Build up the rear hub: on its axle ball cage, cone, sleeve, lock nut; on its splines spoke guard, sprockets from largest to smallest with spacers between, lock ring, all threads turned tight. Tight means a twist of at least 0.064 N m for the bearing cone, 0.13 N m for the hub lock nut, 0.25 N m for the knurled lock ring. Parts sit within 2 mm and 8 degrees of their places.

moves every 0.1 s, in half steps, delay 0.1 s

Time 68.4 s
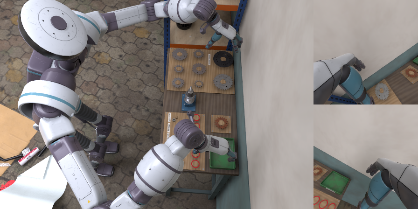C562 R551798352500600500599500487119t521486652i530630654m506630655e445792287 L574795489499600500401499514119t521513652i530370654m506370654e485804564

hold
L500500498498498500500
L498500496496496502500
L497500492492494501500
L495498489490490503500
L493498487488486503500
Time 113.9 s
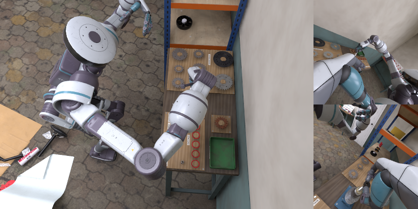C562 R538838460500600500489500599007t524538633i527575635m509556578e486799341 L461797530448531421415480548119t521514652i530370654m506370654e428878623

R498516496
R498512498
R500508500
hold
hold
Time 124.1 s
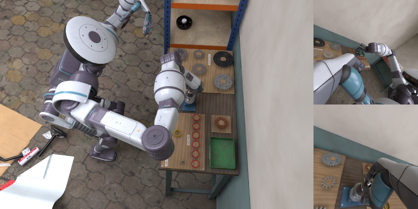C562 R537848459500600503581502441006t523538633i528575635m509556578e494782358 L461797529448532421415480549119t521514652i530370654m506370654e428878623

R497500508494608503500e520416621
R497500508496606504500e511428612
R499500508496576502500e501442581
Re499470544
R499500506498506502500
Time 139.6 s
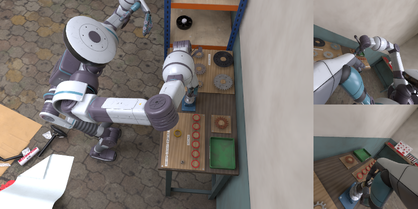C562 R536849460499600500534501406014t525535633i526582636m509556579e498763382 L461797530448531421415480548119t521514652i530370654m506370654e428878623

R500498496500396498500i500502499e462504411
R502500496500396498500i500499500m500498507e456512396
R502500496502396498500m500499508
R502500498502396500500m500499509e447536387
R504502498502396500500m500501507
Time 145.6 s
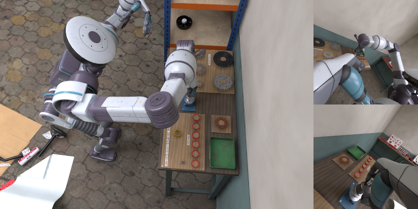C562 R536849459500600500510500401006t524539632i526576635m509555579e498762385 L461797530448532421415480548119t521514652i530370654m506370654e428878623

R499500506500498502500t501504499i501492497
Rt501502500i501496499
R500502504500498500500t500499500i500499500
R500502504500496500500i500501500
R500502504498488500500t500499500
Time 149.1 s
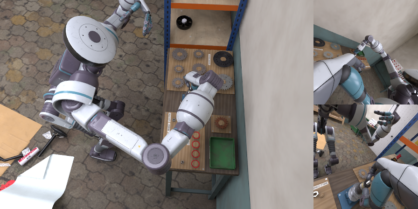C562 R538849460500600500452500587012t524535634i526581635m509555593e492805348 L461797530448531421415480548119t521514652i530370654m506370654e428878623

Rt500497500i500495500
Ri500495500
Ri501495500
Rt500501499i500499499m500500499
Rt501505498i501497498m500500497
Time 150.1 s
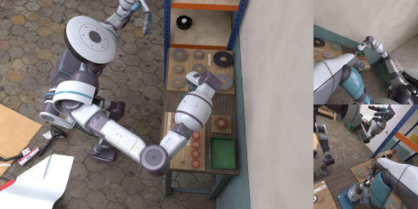C562 R538849460500600499479501598007t524537633i527575635m509554587e488802342 L461797530448531421415480548119t521514652i530370654m506370654e428878623

R498498496502584498500i501492497m500500496e446448449
R498500498502578498500m500500496
R496498500502574498500
R496500500502570498500m500500496e469444486
R496500500502566498500
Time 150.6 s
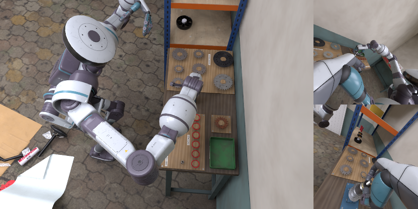C562 R538849459499600499542501591007t523537633i527574635m509554582e478791334 L461797530448531421415480548119t521514652i530370654m506370654e427878622

R494500499500566498500e488468499
R494500501500568498500t502508497m500502499e506506503
R494500501500570498500e523532513
R494500501500576498500e531518526
R494500503498582500500
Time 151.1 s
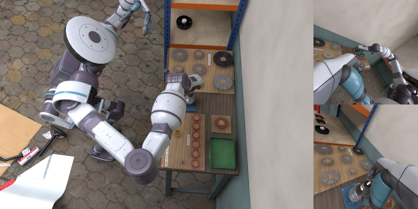C562 R538849458499600501588500548007t523537633i527574635m509556579e477787335 L461797530448531421415480548119t521514652i530370654m506370654e428878623

R493500505498590500500
R493500505496598500500e558458587
R493500505496604500500
R495500507496606500500e565464616
R495500509496608502500e554446621
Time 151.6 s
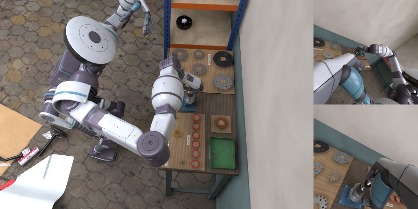C562 R537849458500600502593501464007t523538633i527575635m509556579e490782351 L461797530448532421415480549119t521514652i530370654m506370654e428878623

R495502509496608502500e535416627
R497502510496608504500e524416626
R497500510496606504500e512422618
R499500510496586504500e507444593
R499500508496546502500
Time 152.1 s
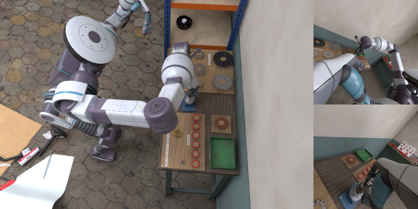C562 R536849459501600502523502403007t523539632i526576636m509556579e497764379 L461797530448532421415480549119t521514652i530370654m506370654e428878623

Rt503505498
R499500506498502502500
hold
hold
hold
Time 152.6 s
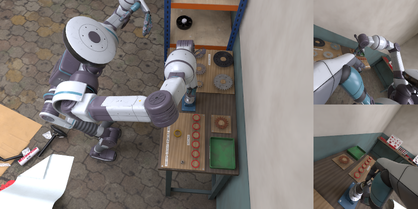C562 R536849459500600500510500401007t524539632i526577636m509556579e498761385 L461797530448532421415480548119t521514652i530370654m506370654e428878623

R501500506500498500500t501503499i501494497
Rt500501500i500499500
R501500506500498500500t500499500i500501500
R502502504500496502500
R500502502500488502500t500498500
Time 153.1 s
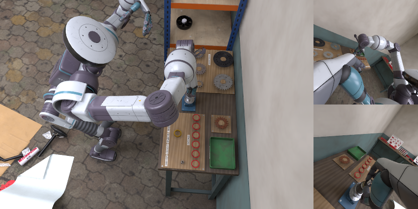C562 R536849459500600500511500401008t524539632i526579637m509556579e498761385 L461797530448531421415480548119t521514652i530370654m506370654e428878623

R500502502500474500500t500498500i500500499
R500500500500444500500t500495500i500503499e485492470
R500500500500414500500i499506499m500499506
R500500498500398500500t500497501m500498509e467500420
R500502496502396498500i500502500m500500507e468532396
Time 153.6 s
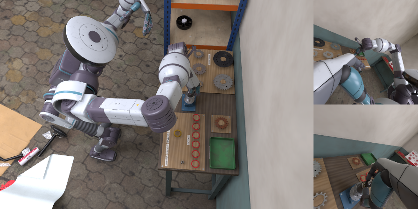C562 R536849460499600500557500417015t524534632i525584635m509555581e495760379 L461797530448531421415480548119t521514652i530370654m506370654e428878623

R502502496502396498500m500498508e468558381
R504502496502396500500i500499500m500499508
R504500496502396500500i500499500m500499509e447548387
R502500498502396498500m500502507
R502500500502404498500e450548412
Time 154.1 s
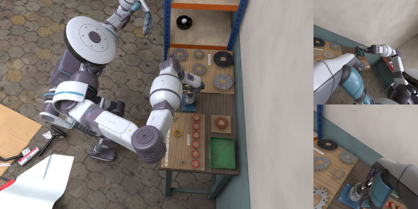C562 R537849459500600498600501508015t524533633i525584635m509554596e482773346 L461797530448531421415480548119t521514652i530370654m506370654e428878623

R504500498504412500500m500501501
R504500498504418500500e466536448
R504502500504426500500m500500499
R502500500504430500500m500500497
R502500500502430502500m500500496
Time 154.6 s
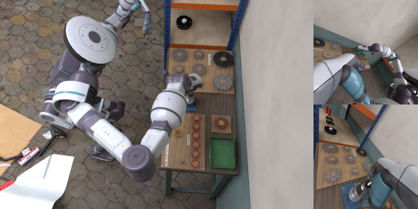C562 R538849459501600499573501568015t524533633i526584635m509555596e476780336 L461797530448531421415480548119t521514652i530370654m506370654e428878623

R504500500502430502500
R504502502502432502500e518552500
R504502502502430502500
R502502502502424502500e537556525
R502502502500420502500
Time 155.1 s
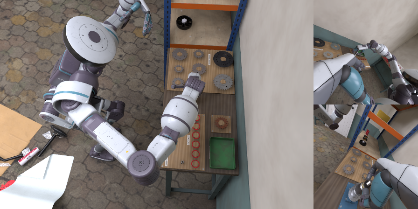C562 R538849459501600499518501598015t524533633i526584635m509555593e479793335 L461797530448532421415480548119t521514652i530370654m506370654e428878623

R502502504500412502500e556546555
R500502504500406504500
R500500504500434504500
hold
R498500500498494502500
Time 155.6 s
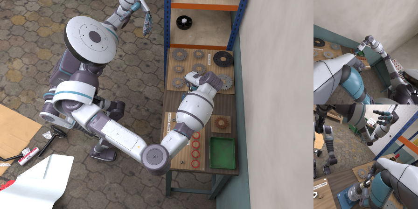C562 R538849460500600501452500588015t524533633i526584635m509555593e491805346 L461797530448531421415480548119t521514652i530370654m506370654e428878623

hold
hold
hold
hold
Rt500503500i500497500
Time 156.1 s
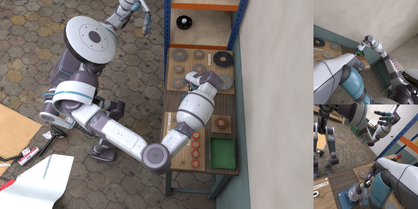C562 R538849460500600500451500587015t524533633i526584635m509555593e492805348 L461797530448531421415480548119t521514652i530370654m506370654e428878623

Rt500504500i501495500
Rt500504500i501495500
Rt500501500i501495500
Rt500497500i500495500
Ri500495500
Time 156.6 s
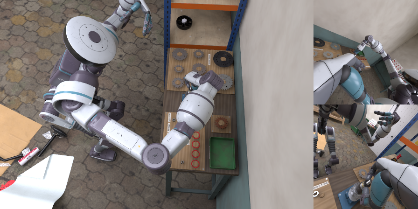C562 R538849460500600500451500587010t524536634i527578636m509555593e492805348 L461797530448531421415480548119t521514652i530370654m506370654e428878623

Rt500501499i500498499
Rt501505498i501497497m500499496
R500500498500520500500i501497497e486490482
R500500496500562500500t500506498i501495498m500500496e459474451
R500498496500588498500m500500496
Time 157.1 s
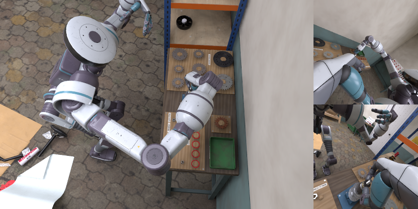C562 R538849460500600499461500592008t524536632i527576634m509554589e491804347 L461797530448531421415480548119t521514652i530370654m506370654e428878623

R498496496502590498500i501495499m500500496e441450441
R498498498502584498500t501506498i501493497m500500496
R498498498502576498500t502507498m500500496
R496498500502570498500m500500496e466444482
R496498500502568498500t502508497i501492497m500500496
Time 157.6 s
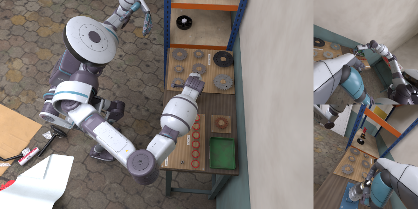C562 R538849459499600499537501593007t523537633i527575634m509554583e479791335 L461797530448531421415480548119t521514652i530370654m506370654e428878623

R496498500502566498500
R496498502500566498500m500501498e498482504
R496500502500566498500e515520510
R496500502500572498500e531550514
R494500501498582498500e545544531
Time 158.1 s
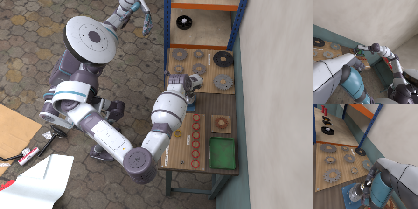C562 R538849459499600501584501555007t523537633i527575635m509555580e477785334 L461797530448531421415480548119t521514652i530370654m506370654e428878623

R494500503498590500500
R493500505498598500500e559470581
R493500505496604500500
R495500505496606500500e567464613
R495502509496606502500e554430623
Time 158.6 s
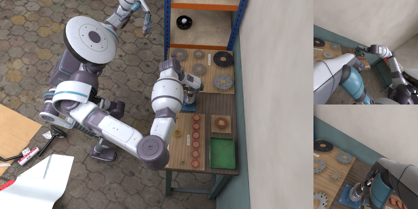C562 R537849458499600502596501471007t523538633i526575635m509555579e489786348 L461797530448532421415480548119t521514652i530370654m506370654e428878623

R495502509496608502500e537400631
R495502507494608501500e523398628
R495502507496608504500e518424619
R497500508496600504500e508430608
R497500508496564502500e500450570
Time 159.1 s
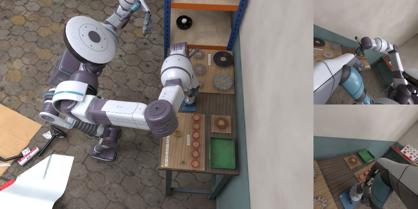C562 R536849459500600502529502404007t523538632i526576635m509555579e498767377 L461797530448532421415480549119t521514652i530370654m506370654e428878623

Re500478534
hold
R498502504500500502500
Rt501505498i501493497m500500499
Rt500502499i500498499
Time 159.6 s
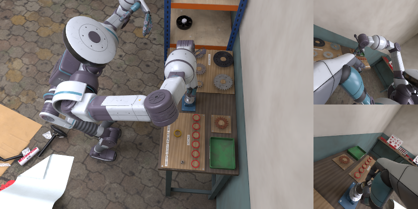C562 R536849459500600500510500401007t524538632i526576636m509555579e498760386 L461797530448532421415480548119t521514652i530370654m506370654e428878623

R497502506500498500500t500499500i500501500m500500501
R497502506500496500500m500500501
R500502504500496500500t500498500
R500502502500488500500t500498500i500500499
R500502502500474500500t500496500i500502500
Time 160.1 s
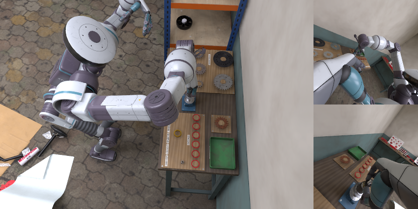C562 R536849459500600500513500401009t524537632i526579636m509555580e498760386 L461797530448531421415480548119t521514652i530370654m506370654e428878623

R500500500500444500500t500495501i499506500m500499504e486494468
R500500498500414500500t500497501m500500507
R500500498500398500500m500497507e465498417
R500500496502394500500i500500499m500500509e468536392
R502500496502394498500i500499500m500501509
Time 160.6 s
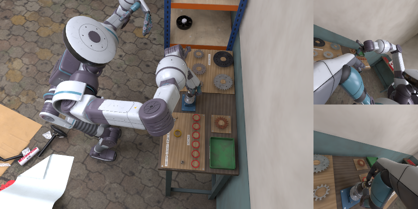C562 R536849459499600499572500430015t524533633i525585636m509553587e493760375 L461797530448531421415480548119t521514652i530370654m506370654e428878623

R504502496502394498500i500499500m500502508
R504500498502396498500m500502506e449548389
R502498498502400500500
R502498498504406500500e450546414
R504500498504414500500
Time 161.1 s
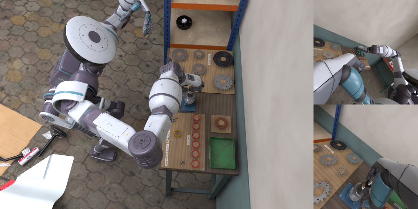C562 R537849459499600498599501517016t524533633i525584635m509555597e482772347 L461797530448531421415480548119t521514652i530370654m506370654e428878623

R504500500504420498500
R504500500504426500500m500500498e478536461
R502500500504430500500m500499496
R504498500504432500500
R504500500502434502500
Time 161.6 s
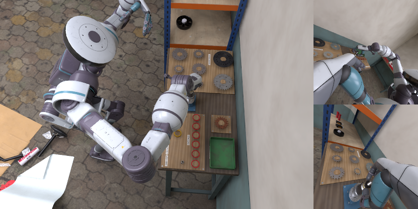C562 R537849459501600499564501576016t524533633i525584635m509555594e476781335 L461797530448531421415480548119t521514652i530370654m506370654e428878623

R504500500502434502500
R502500502502432502500e525552509 Le500500502
R502502502502426502500
R502500502500422502500e544552535
R502500504500436502500
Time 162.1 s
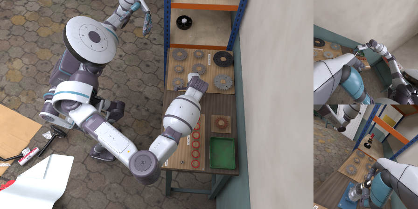C562 R538849459501600500506500600016t524533633i525584635m509555593e481795336 L461797530448532421415480548119t521514652i530370654m506370654e428878623

R502500502500468502500
hold
R498498500
hold
R500500500t500503500i500496500
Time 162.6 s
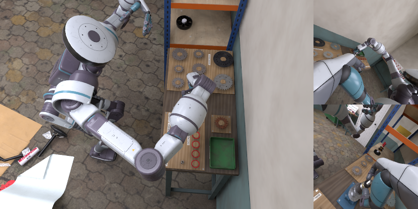C562 R538849460500600500484500599016t524533633i525584635m509555593e486800340 L461797530448531421415480548119t521514652i530370654m506370654e427878623

Rt501505500i501495500
Ri501495500
Rt500503500i500495500
Rt500497500i500495500
Ri501495500
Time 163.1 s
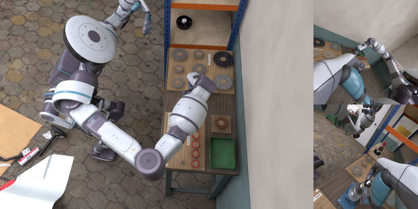C562 R538849460500600500484500599009t524537634i526578636m509555593e486800340 L461797530448531421415480548119t521514652i530370654m506370654e427878623

Rt501501499i501497499
Rt501510496i502492495m500500497
Rt502517493i503486492m500499496
Rt502517492i503485491
R500500500500518500500t502518492i503483491m500500496
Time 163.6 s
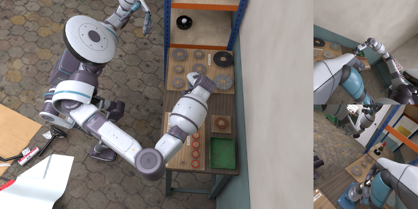C562 R538849460500600500485500599007t524537633i528575635m509554589e486800340 L461797530448531421415480548119t521514652i530370654m506370654e427878623

R500500498500550500500m500500496e469466472 Le500500502
R498500498500574500500m500500496
R496500498502576498500m500500496e455440469
R498500498502570498500
R496500500502568498500t506517492m500500496
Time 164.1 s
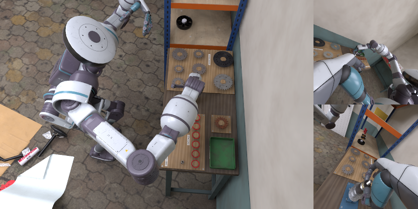C562 R538849459500600500535501594005t521538632i531574635m509554584e479791335 L461797530448531421415480548119t521514652i530370654m506370654e427878623

R496500500500568500500
R496500502500566500500m500500497e500486504
R494500501500568498500e515528506
R494500501500576498500t507518492m500501498e526530515
R494500503498582500500
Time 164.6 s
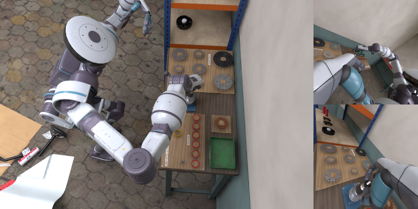C562 R538849458499600501583500555005t522538632i531574635m509554580e476785334 L461797530448531421415480548119t521514652i530370654m506370654e427878623

R493500505498590500500
R493500505498596500500e553458581
R493500507496600500500
R495500509496600502500e562458606
R497500510496572500500e546470586
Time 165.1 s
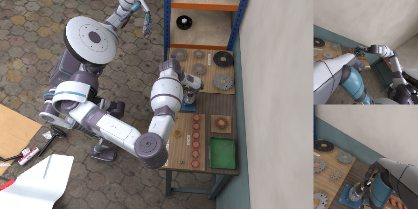C562 R537849458500600502596501473006t523538633i531574635m509555579e487781349 L461797529448532421415480548119t521514652i530370654m506370654e428878623

R497500508496532500500t504517492m500501500
hold
hold
Rt503516493
Rt501507497i499493497
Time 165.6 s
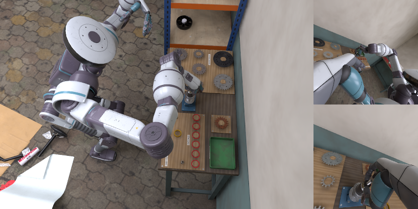C562 R537849458500600501587500452006t522539633i531574635m509556579e493777358 L461797529448532421415480548119t521514652i530370654m506370654e427878623

Rt501500500i500499500
Rt501499500i500501500
R499500506
Rt501499500i501500499
Rt500498500i500501499
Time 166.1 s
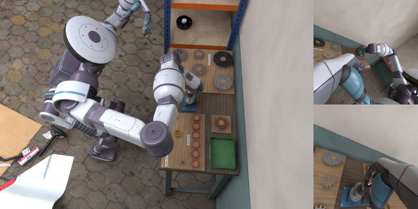C562 R537849459500600501588500452008t522537633i531577636m509556579e493777359 L461797530448531421415480548119t521514652i530370654m506370654e427878623

Rt501493500i500506499m500499502
Ri498508499m500501505
Rt501497500i496507500m500498509
Rt501501501i497503501m500499510
Ri497500501m500500507
